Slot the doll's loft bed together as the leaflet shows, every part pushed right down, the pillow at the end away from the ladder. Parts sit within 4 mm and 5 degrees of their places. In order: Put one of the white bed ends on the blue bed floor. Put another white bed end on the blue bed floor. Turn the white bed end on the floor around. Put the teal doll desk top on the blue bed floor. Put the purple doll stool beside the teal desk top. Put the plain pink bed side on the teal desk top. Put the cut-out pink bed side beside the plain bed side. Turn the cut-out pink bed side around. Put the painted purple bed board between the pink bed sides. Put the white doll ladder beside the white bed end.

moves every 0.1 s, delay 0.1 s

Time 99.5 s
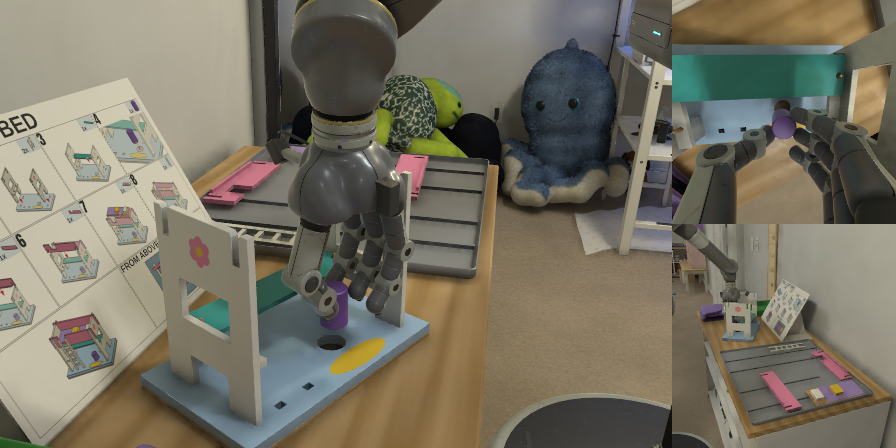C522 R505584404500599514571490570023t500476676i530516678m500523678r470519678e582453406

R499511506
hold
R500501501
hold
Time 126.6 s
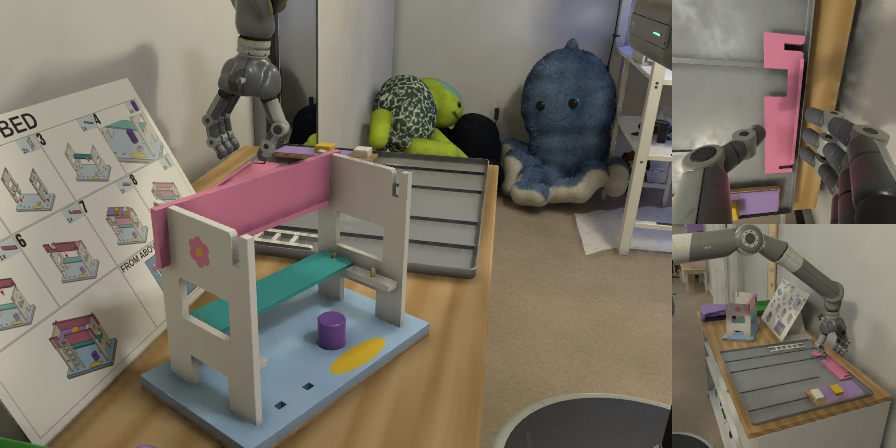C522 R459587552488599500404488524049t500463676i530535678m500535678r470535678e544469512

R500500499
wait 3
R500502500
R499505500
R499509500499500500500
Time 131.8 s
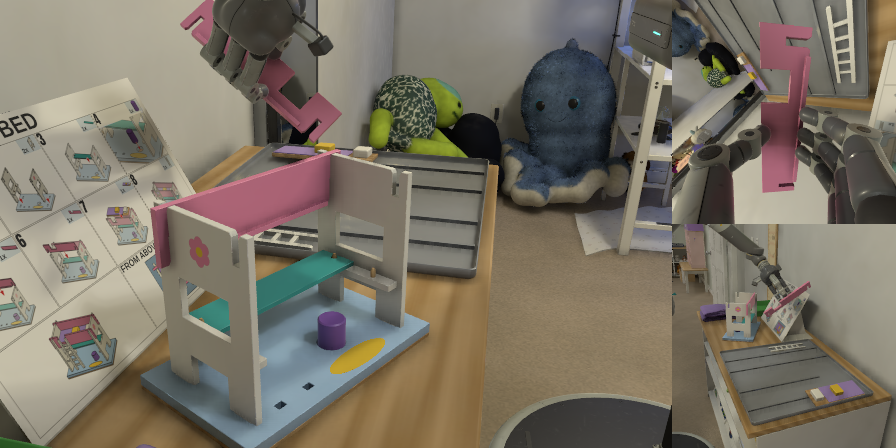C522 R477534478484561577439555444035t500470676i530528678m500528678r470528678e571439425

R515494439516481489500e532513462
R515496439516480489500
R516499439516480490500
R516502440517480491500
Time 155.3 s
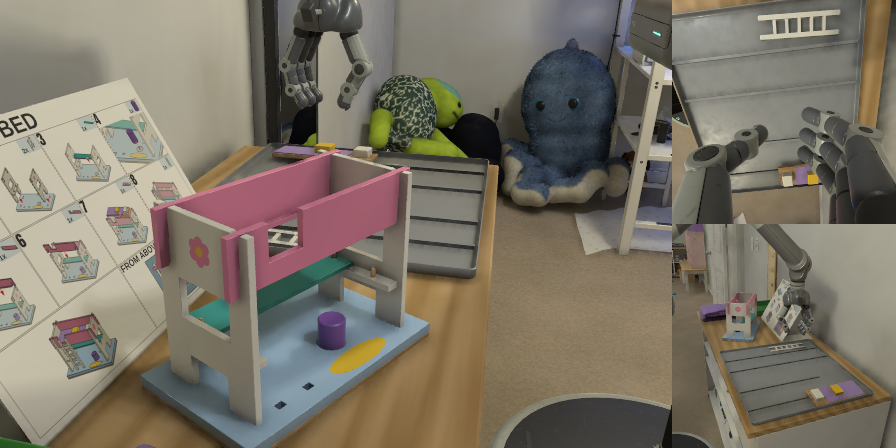C522 R499558534497600495408499539042t500466676i530531678m500531679r470531678e558427485

R500519560499496501500e490529545
R499520560499496501500e492532545
R500520560499496501500
R500520559499496501500
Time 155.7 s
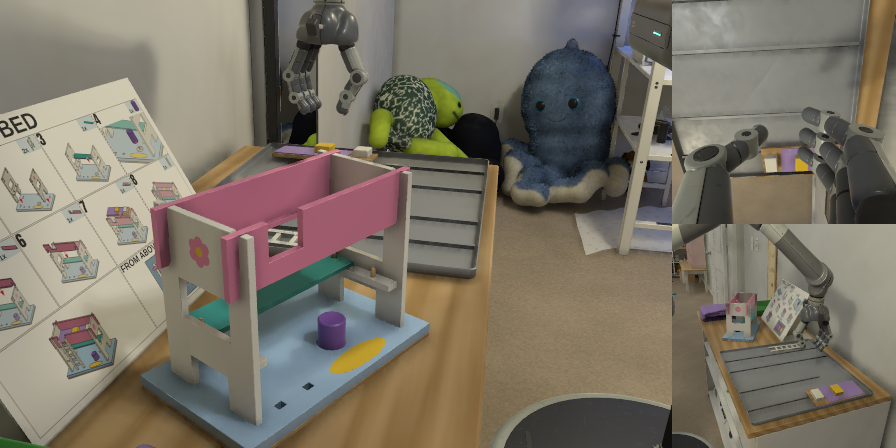C522 R498567561497600492405500533042t500466676i530531678m500531679r470531678e552441505

R500519559499496501500
R499519557499496501500
R499518549499497501500
R499517539500498501500
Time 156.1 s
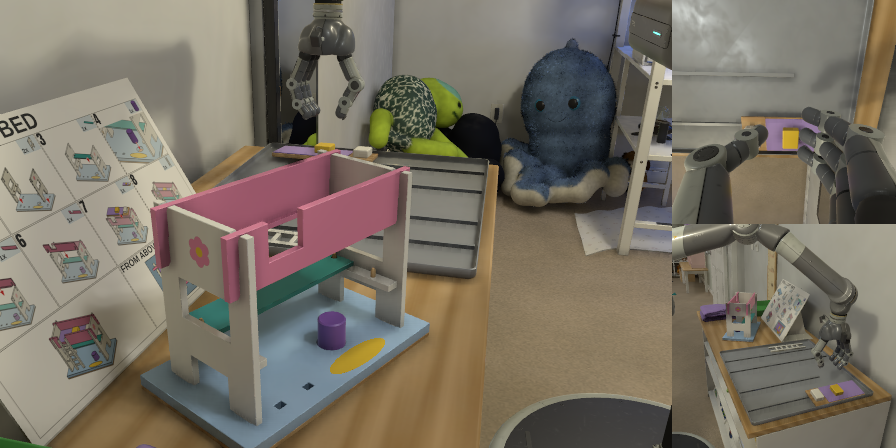C522 R497575586498599489404501526042t500466676i530531678m500531679r470531678e553459526

R499516524
R499515512500499501500
R498513504
R499511500
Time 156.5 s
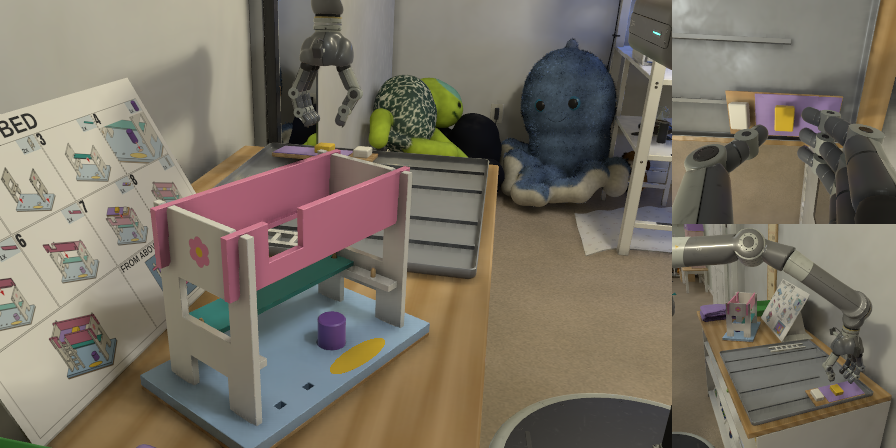C522 R497582598498599488403501524042t500466676i530531678m500531679r470531678e556474536

R499507499
R499504499
R500502500
hold
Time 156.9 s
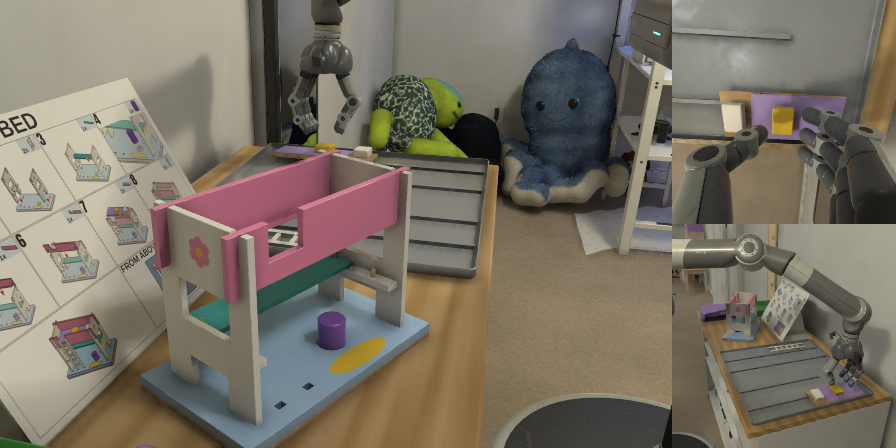C522 R496586598498599488403501524042t500466676i530531678m500531679r470531678e556477537

hold
R500501499
R500503499
R500506499
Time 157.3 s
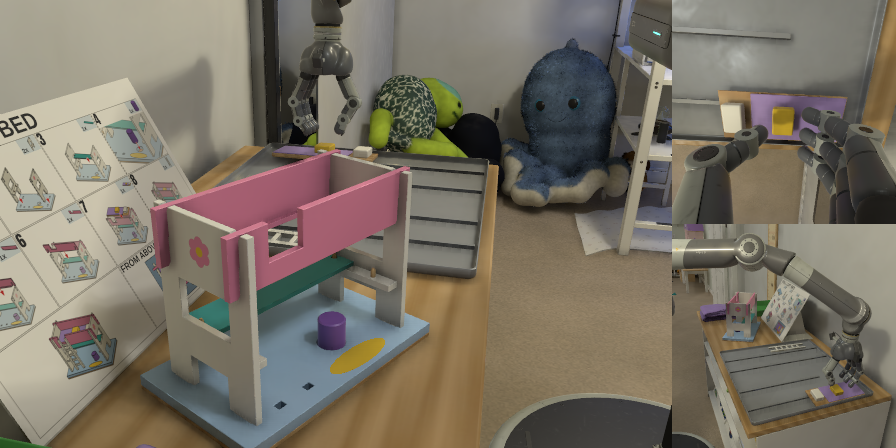C522 R497587598497599488403500524042t500466676i530531678m500531679r470531678e556477537

R500509498501500500500
R500512498
R500513498
R500513498
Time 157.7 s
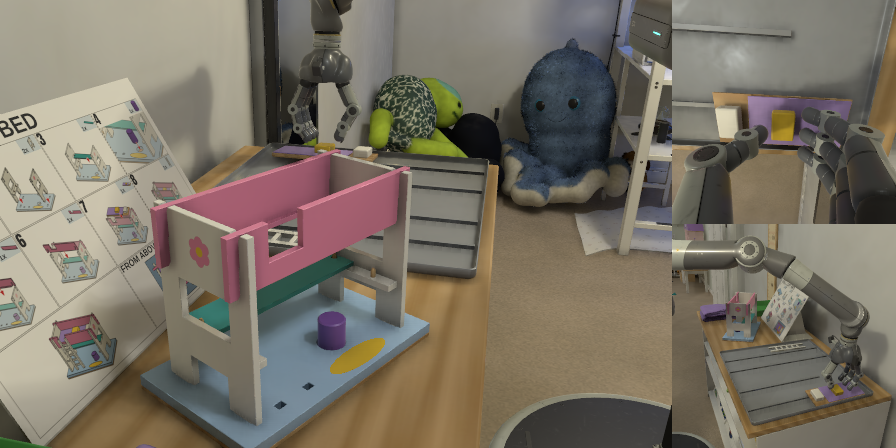C522 R497591597498599489403500524042t500466676i530531678m500531679r470531678e555479536

R499511499
R499508499
R500505499
hold
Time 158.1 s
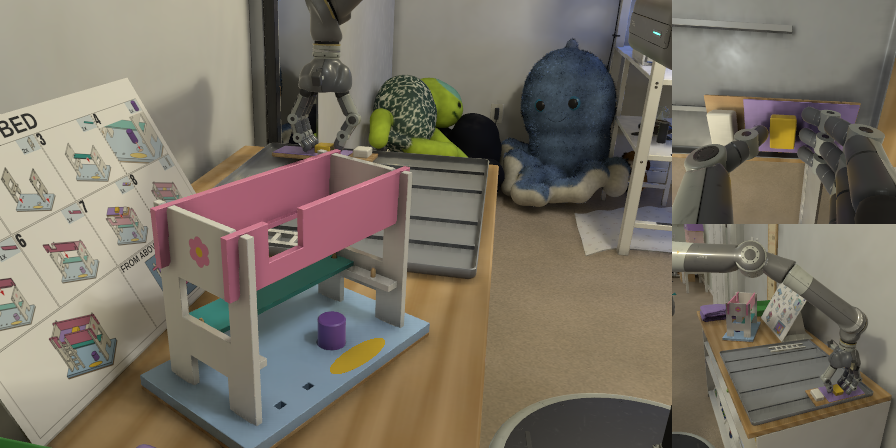C522 R496595597498599489403500524042t500466676i530531678m500531679r470531678e555482537

hold
R500500500
hold
Rt500504500i500495500m500495500r500495500
Rt500505500i500494500m500494500
Rr500495500
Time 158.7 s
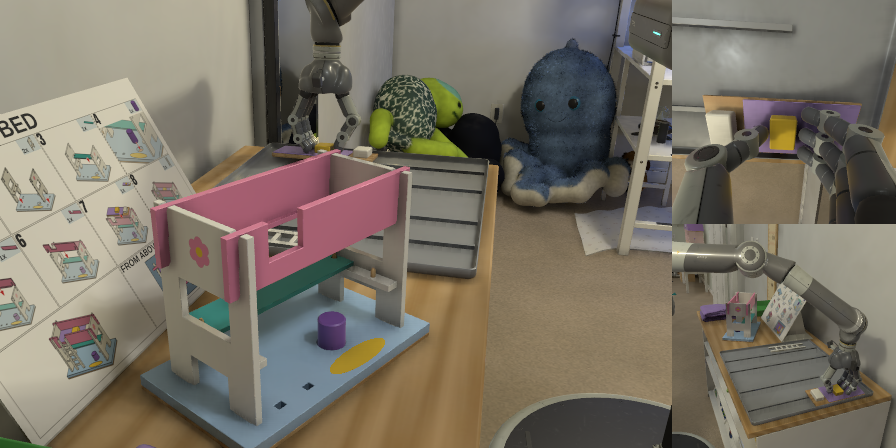C522 R496596597497599489403500524039t500468676i530530678m500529679r470530678e555483537

Rt500501500i500494500m500494500r500495500
Rt500504499i500498499m500497499r500498499
Rt500513496i500494498m500493497r500494498
Rt500522492i500491496m500489496r500491497
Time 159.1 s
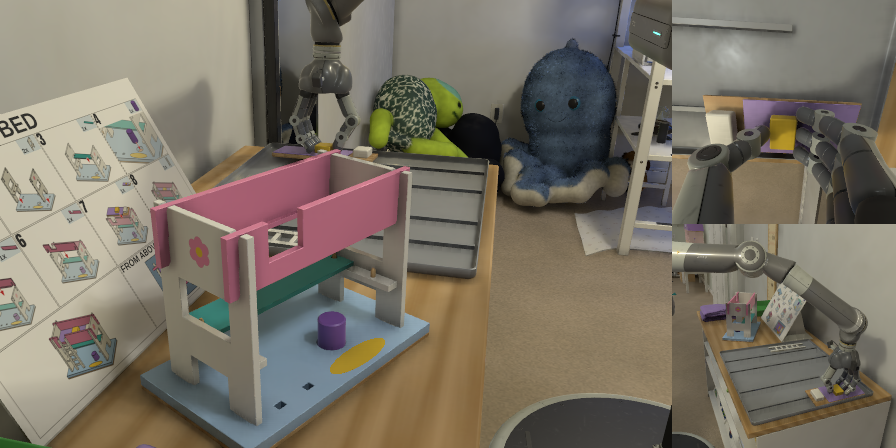C522 R496596597497599489403500524033t500469676i530524678m500526679r470525678e555483537

Rt500524491i500490497m500487496r500490497
Ri500489497m500485496r500489497
hold
hold
R500498500
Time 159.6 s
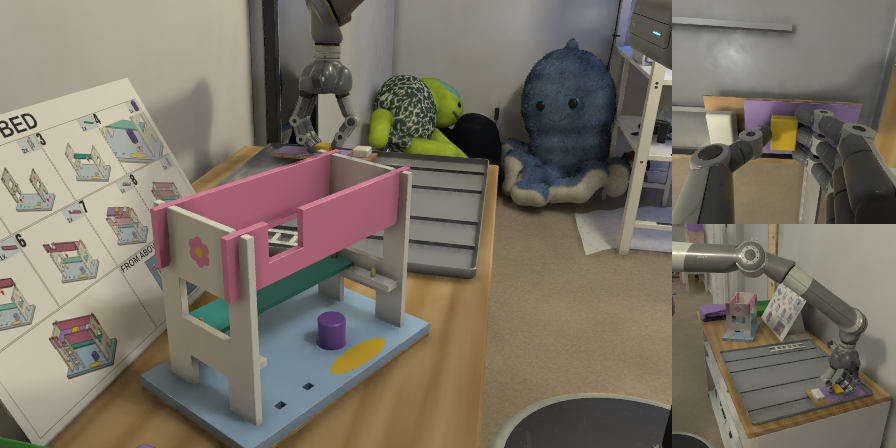C522 R496596597497599489403500524030t500472675i530523677m500526678r470523677e555483537

R500496500
R501494500t500521493i500491497m500486496r500490497
R501491500
R500489499
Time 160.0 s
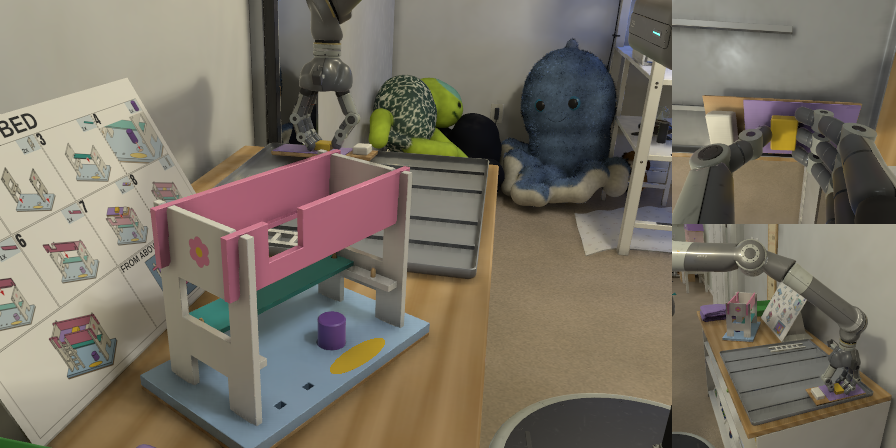C522 R497594597497599489403500524030t500472675i530523677m500526678r470523677e555481537

R499487497500499500500
R499485490500498500500t500519493r500491497e495482490
R499484481500497500500e492474481
R499482469501495500500i500492497m500487496
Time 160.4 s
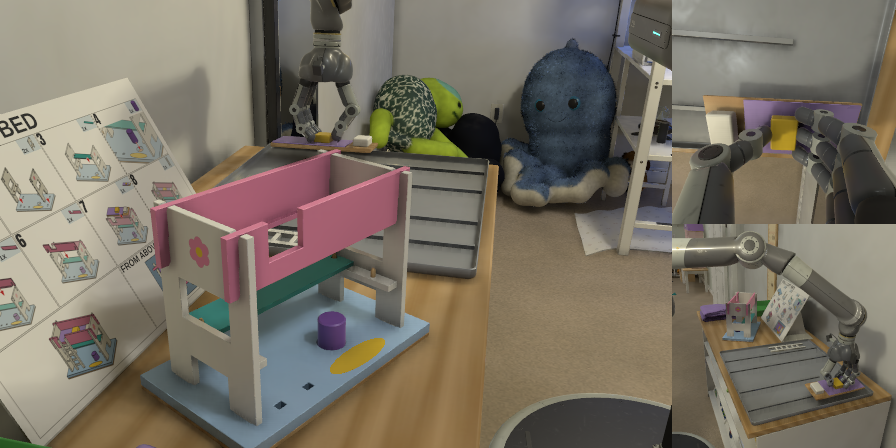C522 R496589594497599489402500522030t500472675i530523677m500526678r470523677e554476534

R498481458501493500500
R498479449501492500500
R497478444501491500500
R497478442501490500500
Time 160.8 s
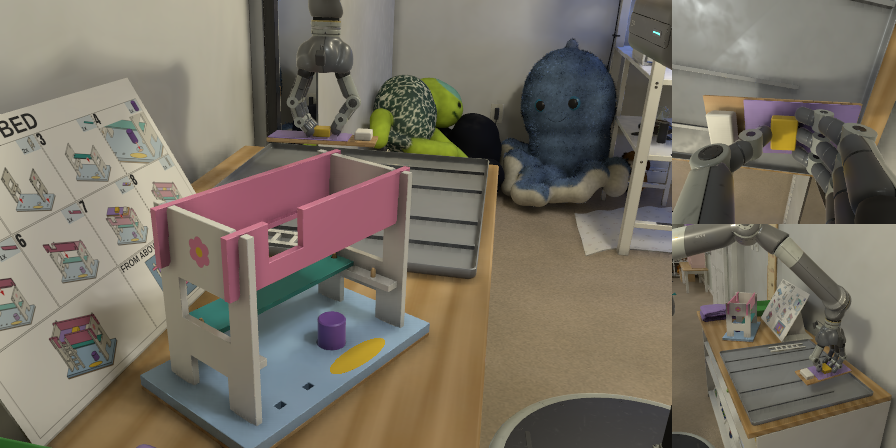C522 R496580575497600491401498511030t500472675i530523677m500526678r470523677e551458521

R497478442501490500500
R498478443501490500500
R498478443500490499500e505471462
R497478442500491499500
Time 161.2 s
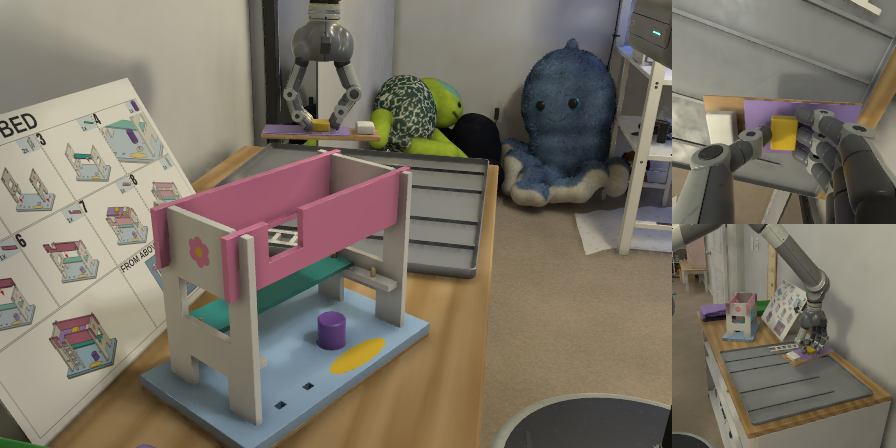C522 R495571549497600493400497496030t500472675i530523677m500526678r470523677e553440505

R496479442501491500500
R497479443501490500500
R498479443501490499500
R498479442501491499500
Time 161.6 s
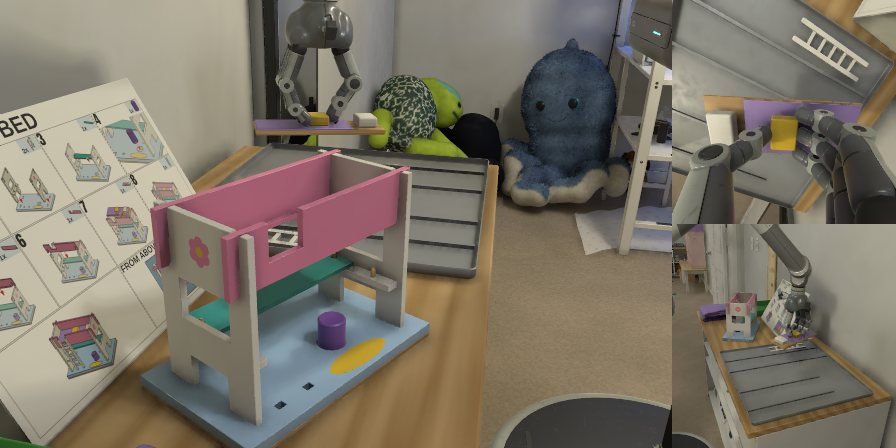C522 R495562524497600494402496481030t500472675i530523677m500526678r470523677e557428489

R497480442500491500500e513483467
R497480442500490500500
R497481442501490500500
R497482443501491499500
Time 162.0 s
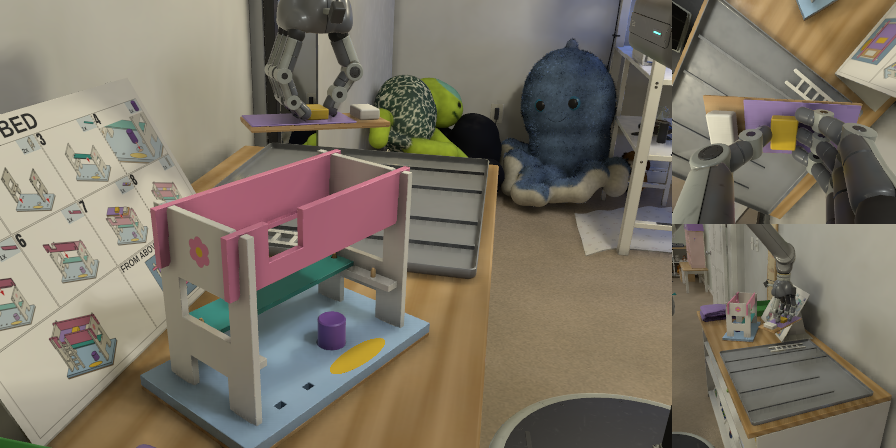C522 R494553498498600495406496467030t500472675i530523677m500526678r470523677e564420475

R497482442501490499500
R497482442501490500500
R497483441501490500500
R497484441501491500500e511498474
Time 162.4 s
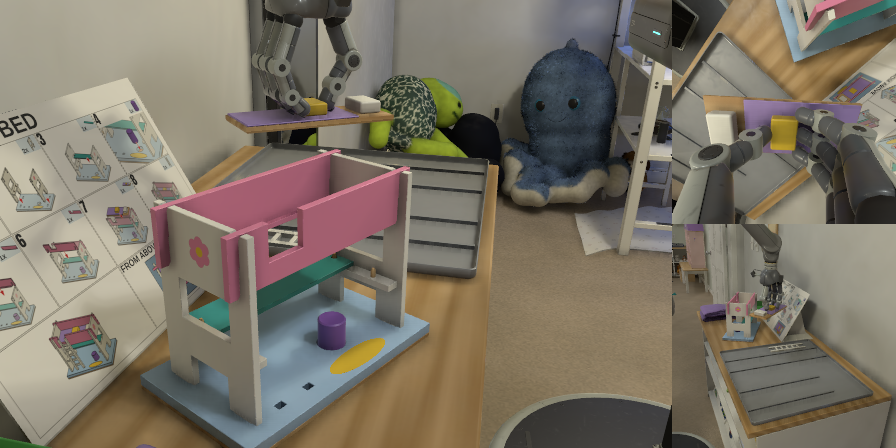C522 R493545473498600497412497453030t500472675i530523677m500526678r470523677e571415463

R497486441501491500500e510500474
R498487441501490499500e508501477
R498488440500490499500e506503478
R497491440500491500500
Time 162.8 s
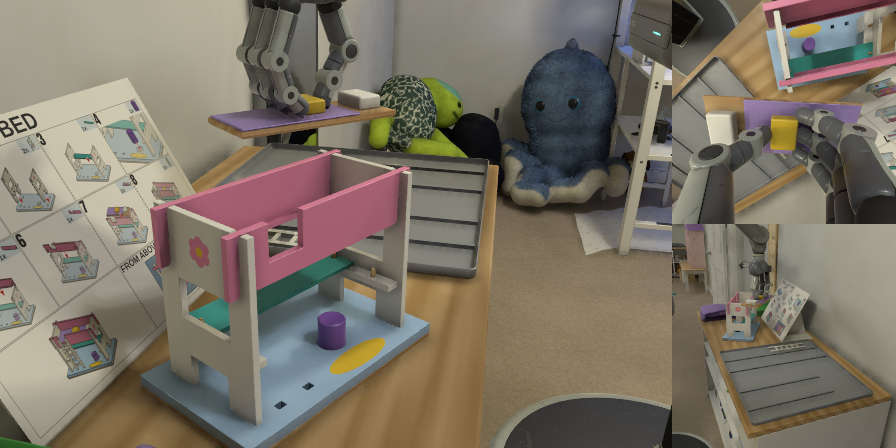C522 R493539446499600498419498441030t500472675i530523677m500526678r470523677e575415453

R497493440501491500500
R497496441501491500500
R498500443501491500500
R498503453500492500500
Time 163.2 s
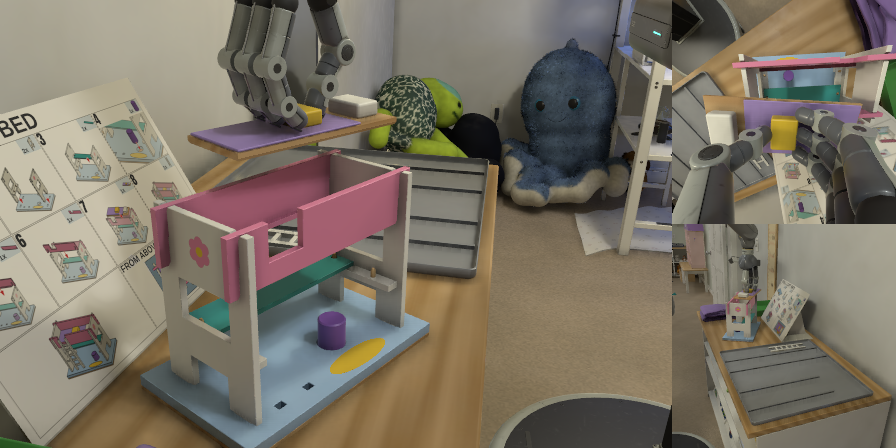C522 R492537420500600500428500430030t500472675i530523677m500526678r470523677e576419443

R499506463500494500500
R499508477500496500500
R499509488
R499508496
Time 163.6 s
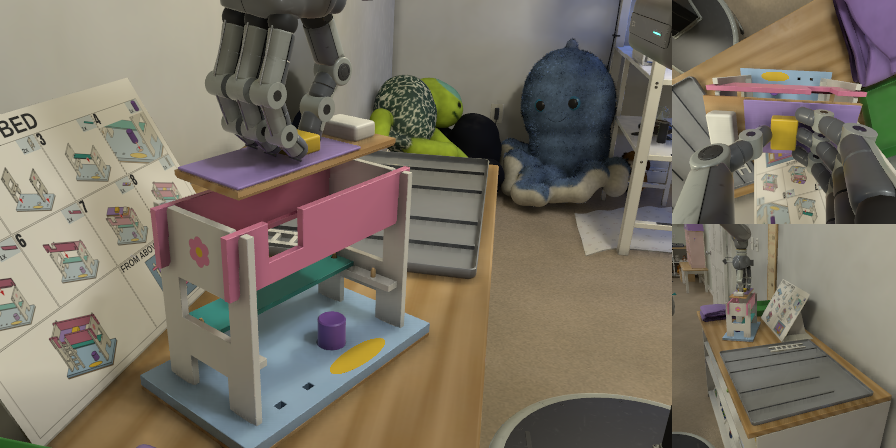C522 R492540405500600501434501425030t500472675i530523677m500526678r470523677e575425435

R500506500
R500504501
R500503500
R500501500
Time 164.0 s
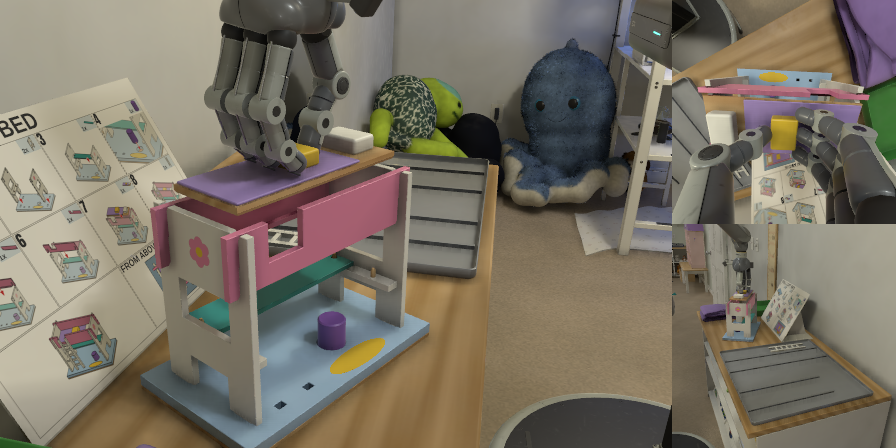C522 R492543405500600500434500425030t500472675i530523677m500526678r470523677e574426435

hold
hold
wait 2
R500500501500499501500
R501502501
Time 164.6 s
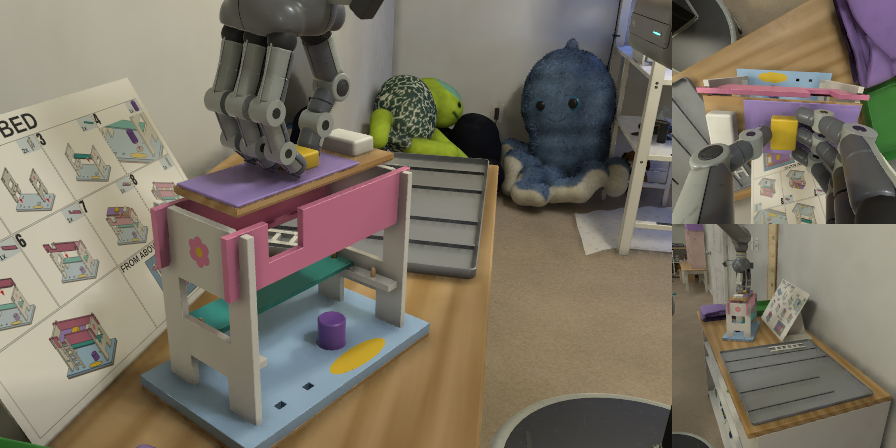C522 R492543405500600500434500425030t500472675i530523677m500526678r470523677e573427435

R501503500500499501500
R501503501500499501500
R500503501500499501500
R500502501
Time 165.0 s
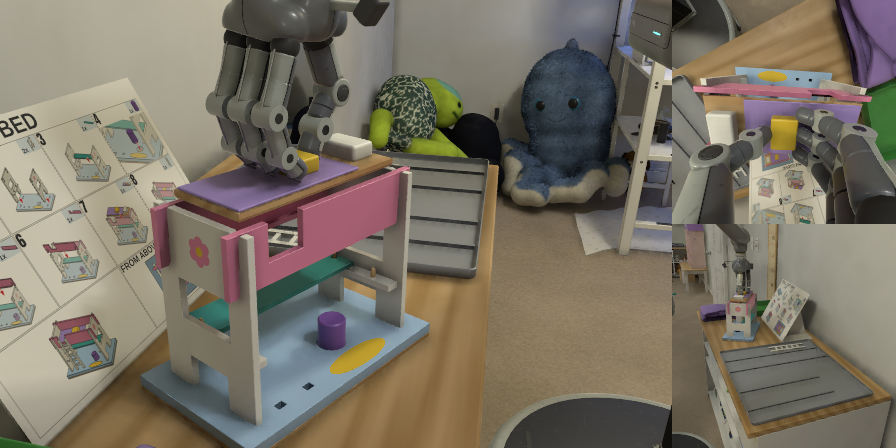C522 R492545405498600500436499423030t500472675i530523677m500526678r470523677e574426435

R500503500
R500503500i500493498m500486495
R500503500
R500504501
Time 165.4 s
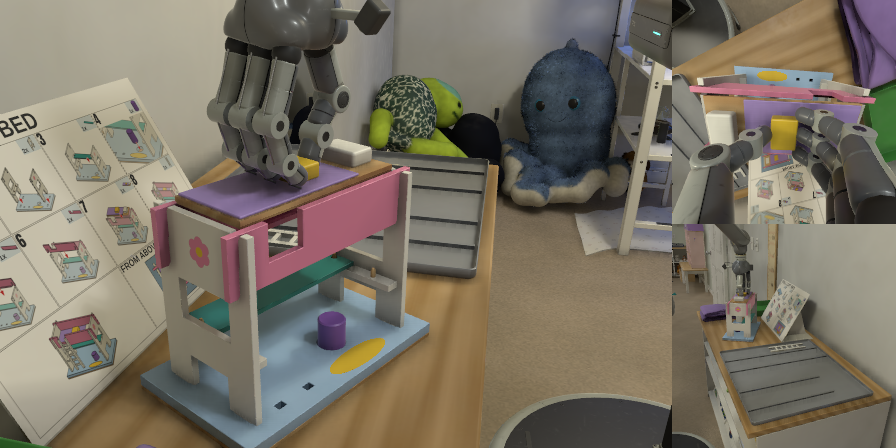C522 R492546405498600500436499423030t500472675i530523677m500526678r470523677e573427434

R500505501
R500505500
R501504500
R501504500e500503496
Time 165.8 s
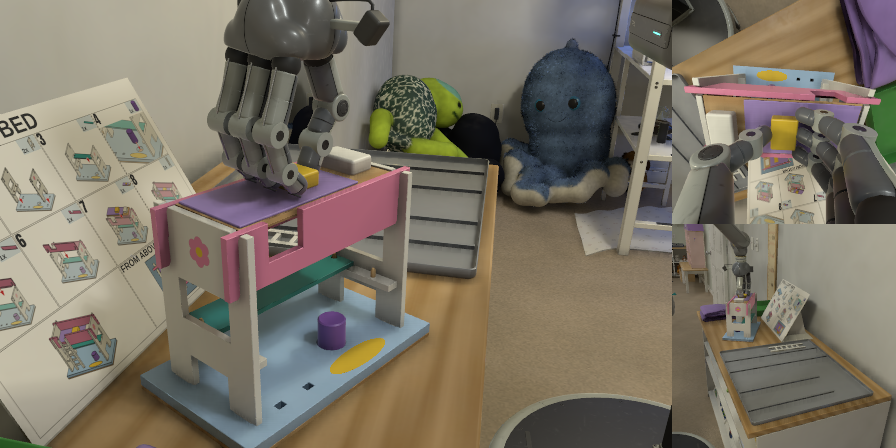C522 R492549405498600500436499423030t500472675i530523677m500526678r470523677e573428434

R500505500
R500505500
R500505500
R500505500
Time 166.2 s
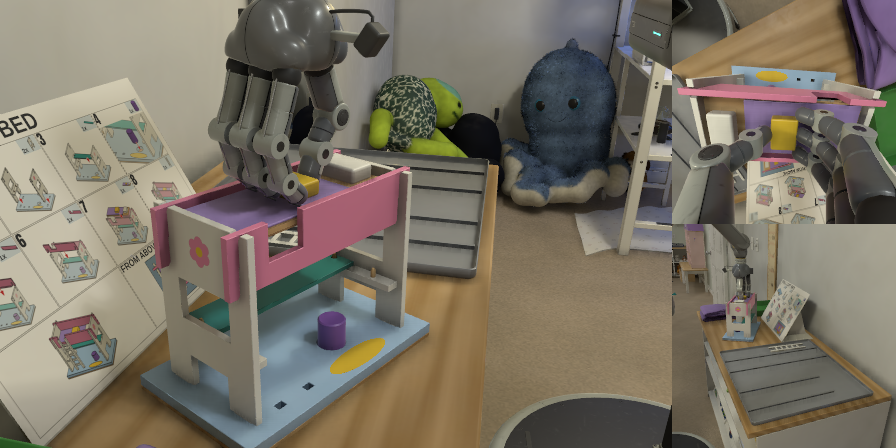C522 R492551405498600500436499423030t500472675i530523677m500526678r470523677e572429433

R500505500
R501504500
R501504501
R500505500
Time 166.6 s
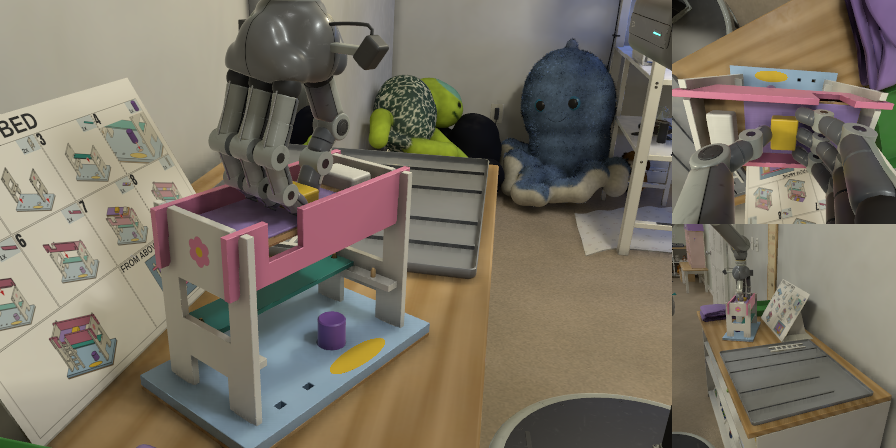C522 R492553405498600500436499423030t500472675i530523677m500526678r470523677e572430433

R500505500
R500505500
R500505501
R500505501
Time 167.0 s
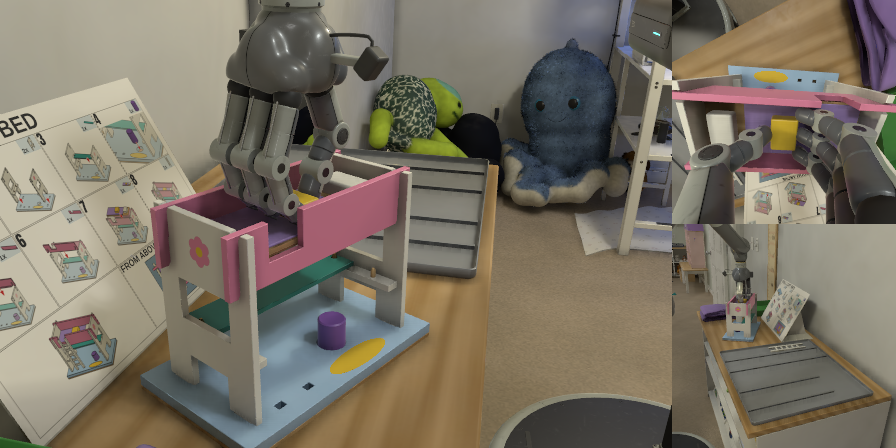C522 R492556405498600500436499423030t500472675i530523677m500526678r470523677e571431432

R500505500
R500504500
R500503501
R500502501
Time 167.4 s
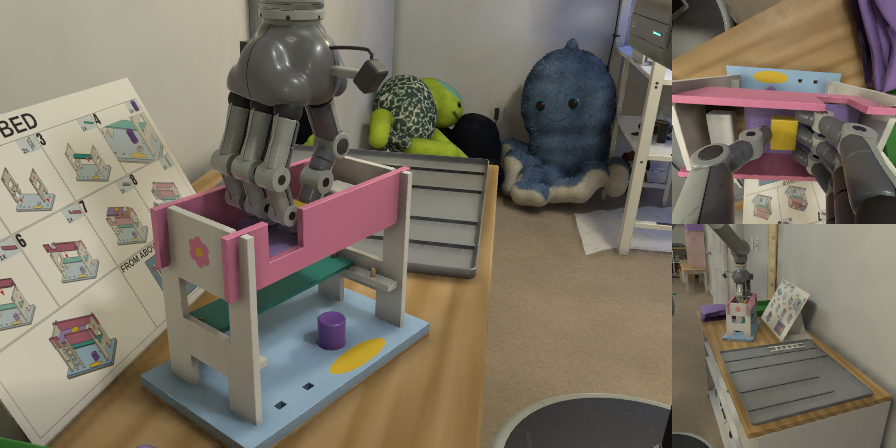C522 R492558405498600500436499423030t500472675i530523677m500526678r470523677e570433432

R500502500
hold
R501501500
hold
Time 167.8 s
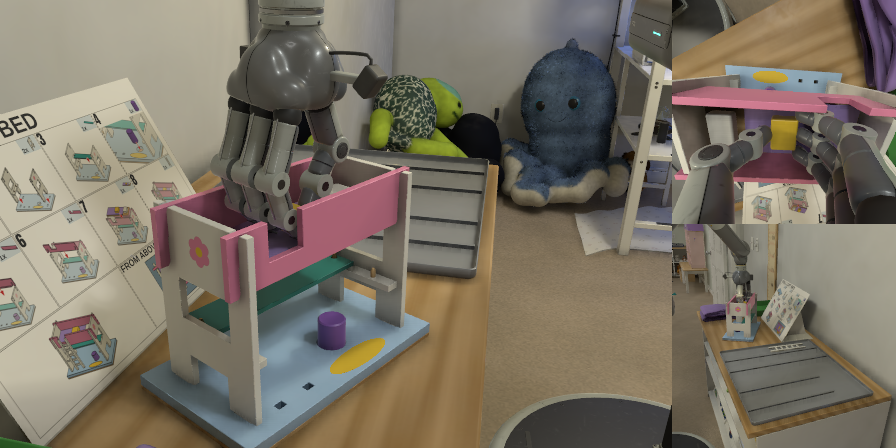C522 R492559405498600500436499423030t500472675i530523677m500526678r470523677e570433432

hold
R500500500
hold
Rt500510497i500496499m500492498r500495498
Rt500501500i500499500m500499500r500499500
Rt500498500i500502500m500501500r500501500
Rt500497500i500503500m500503500r500503500
Rt500497500i500504500m500503500r500504500
R500501500
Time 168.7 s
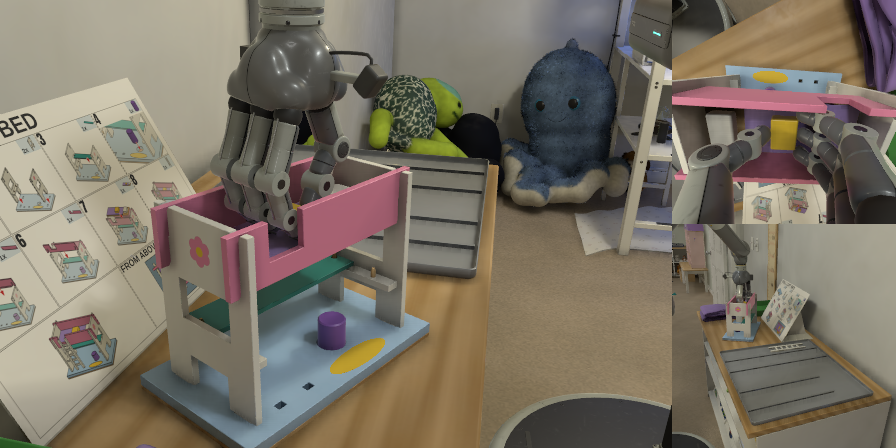C522 R492559405498600500436499423034t500470675i530525678m500528678r470525678e570433432

Rt500498500
Rt500498500
Rt500498500m500501500
Rt500498500m500502500
Rt500498500
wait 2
R500498501t500499500i500499500r500499500
R500495501
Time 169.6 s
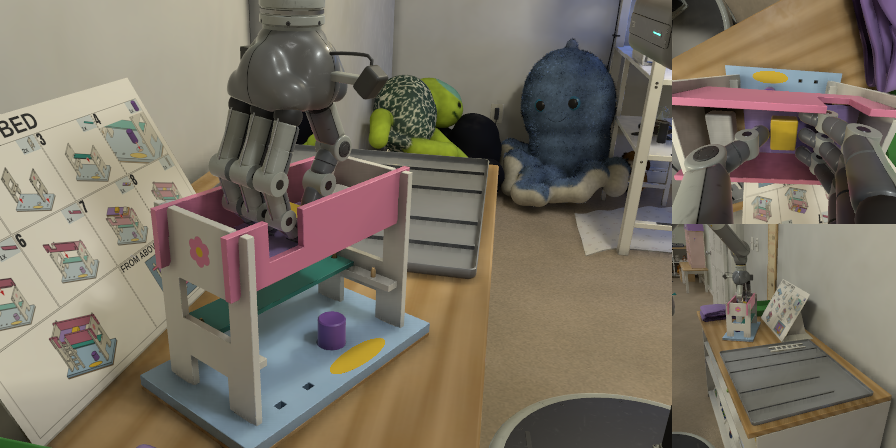C522 R492559405498600500436499423039t500468675i530528678m500530678r470528678e570433432

R500491500t500501501i500501500m500500499r500501500
R500487500i500502500m500499500
R500483500r500502500
R500481502i500502500
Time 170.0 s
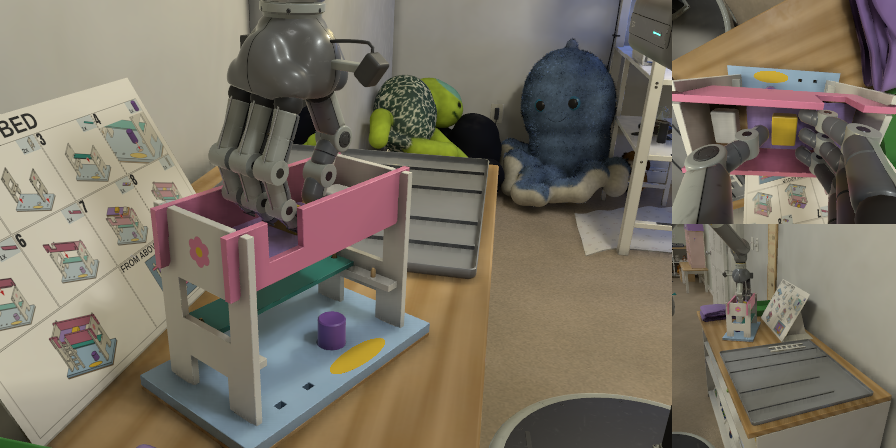C522 R492556405498600500436499423040t500468676i530528678m500530678r470528678e571431433

R499479507500499500500
R498478515500498500500
R497478526500497499500
R495479536500495499500
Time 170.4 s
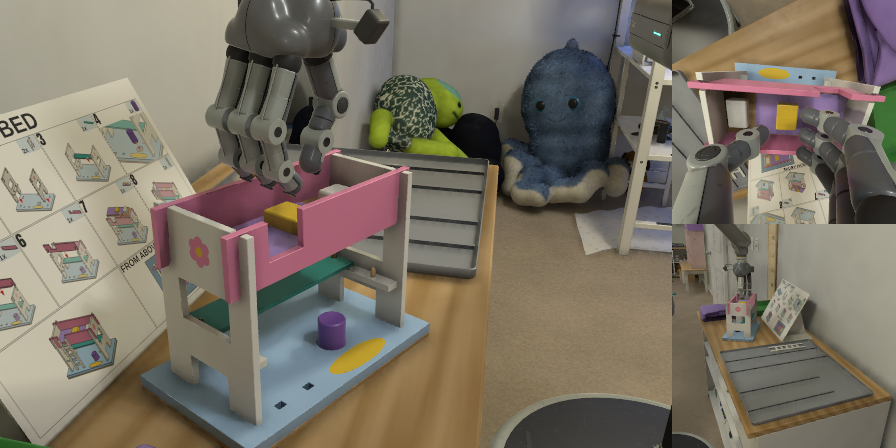C522 R492547408497600500437498422039t500468676i530530678m500530678r470530678e573426436

R493483547500494499500e500487522
R493489554500494499500
R492497557500493499500
R492504557501493499500
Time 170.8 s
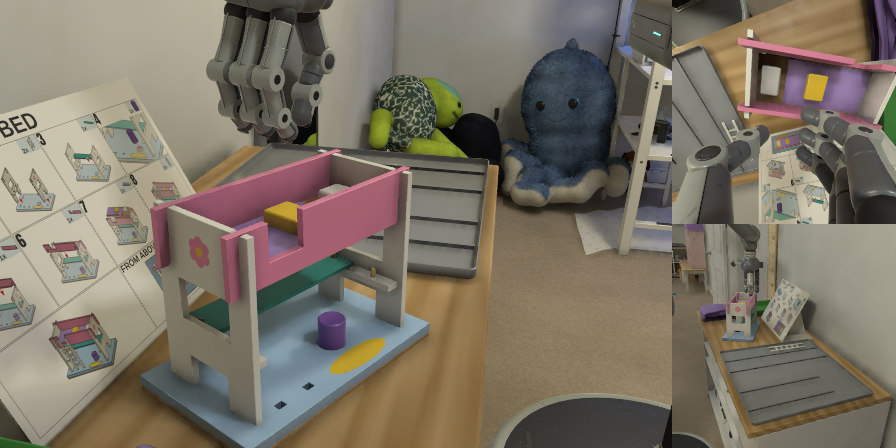C522 R488540428498600500444499417039t500468676i530530678m500530678r470530678e573420446

R492511557501493500500
R493518554500493500500
R493526551500493499500
R493531549500494499500
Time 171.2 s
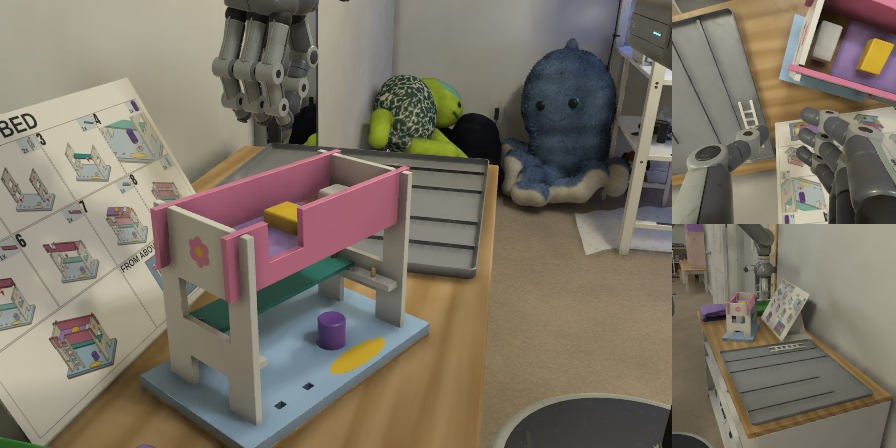C522 R485544452499600500454499411038t500468676i530530678m500530678r470530678e567420458

R494537544500494500500e480518518
R495541540500493501500
R495545534500493500500
R496546529501494500500
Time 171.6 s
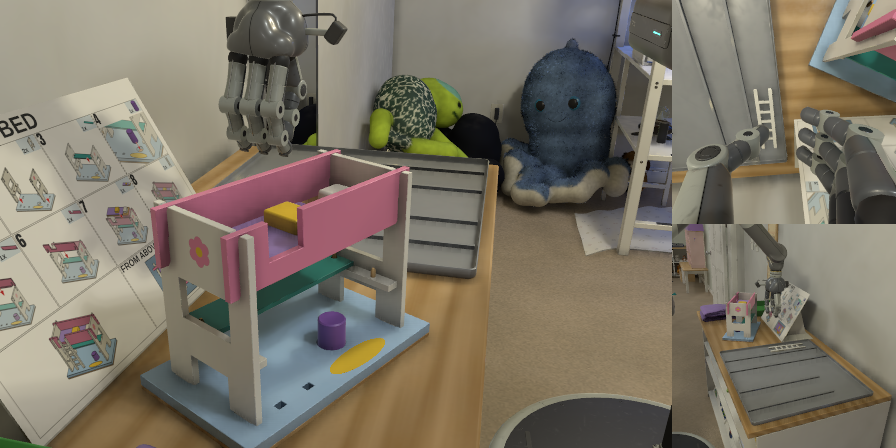C522 R481560472500600500463500407038t500468676i530530678m500530678r470530678e558429467

R497542521500495501500
R499535514500496501500
R499527508
R499521504500499501500
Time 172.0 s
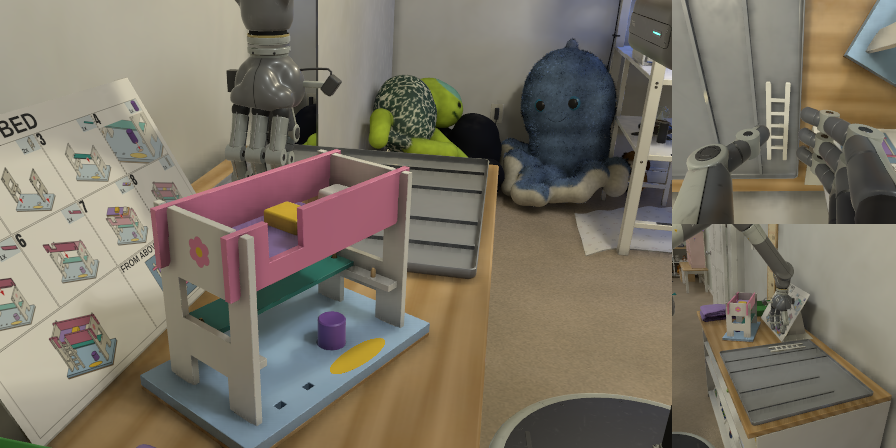C522 R480578482501600500471500404038t500468676i530530678m500530678r470530678e549440474

R500515501
R500510501
R500507500
R500505500
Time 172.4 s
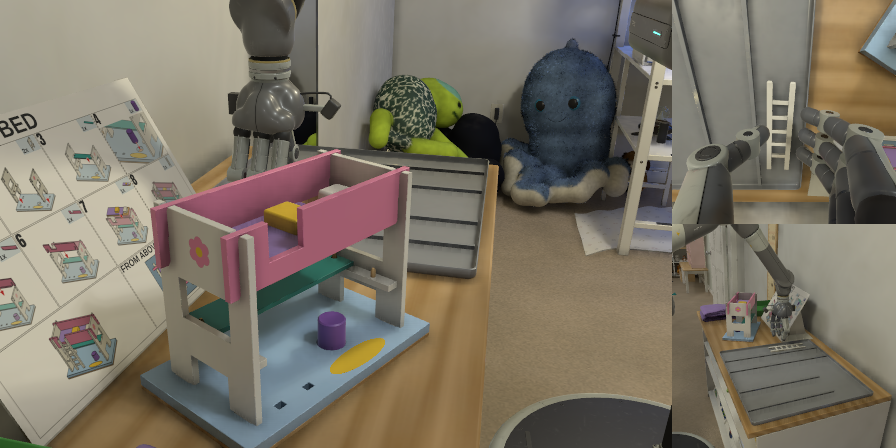C522 R479586483500600500472500404038t500468676i530530678m500530678r470530678e547445475

hold
hold
hold
R500503500
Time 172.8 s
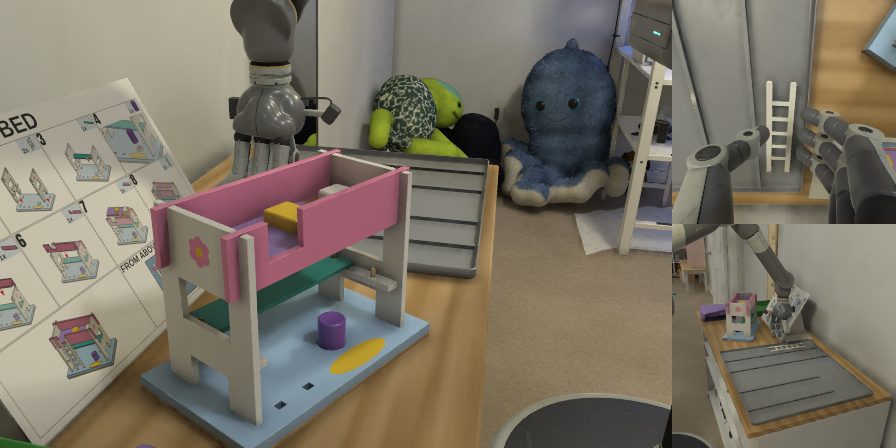C522 R479587483500600500472500404038t500468676i530530678m500530678r470530678e546446475

R500506500
R500511501
R500514502
R500517502
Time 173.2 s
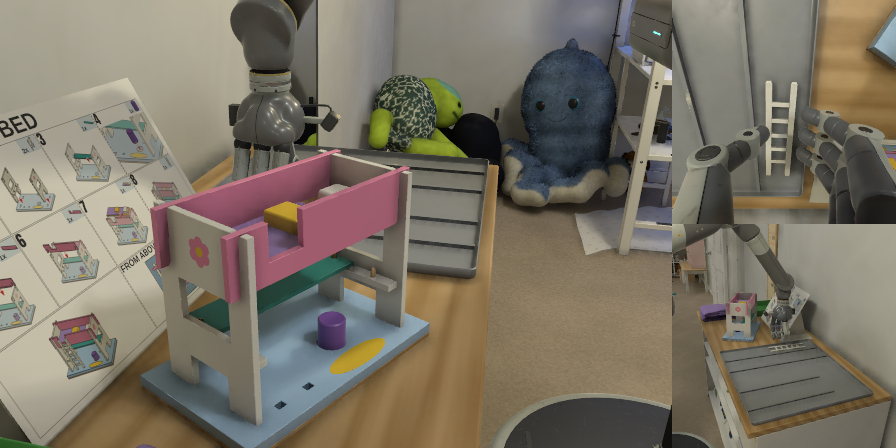C522 R479591484500600500472500404038t500468676i530530678m500530678r470530678e546448475

R500516502501500500500
R500513501
R500508500
R501506500
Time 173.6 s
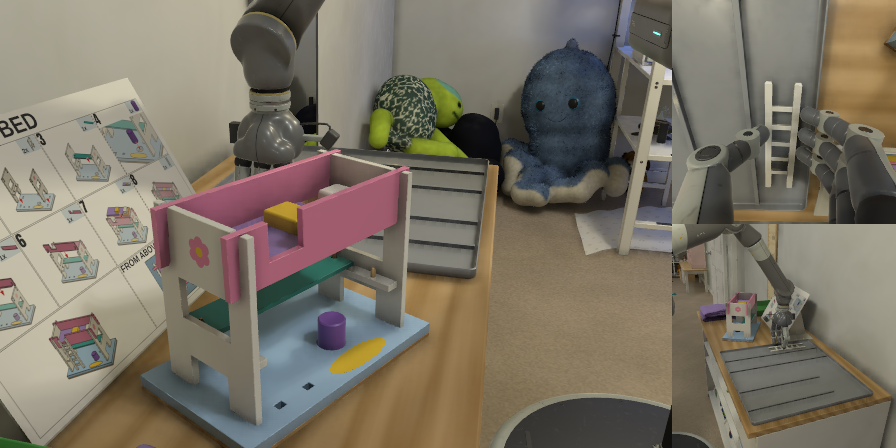C522 R479597484500600501472501404038t500468676i530530678m500530678r470530678e543453475

R500504501
hold
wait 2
Rt500509500i500492500m500491500r500492500
Rt500512500i500489500m500488500r500489500
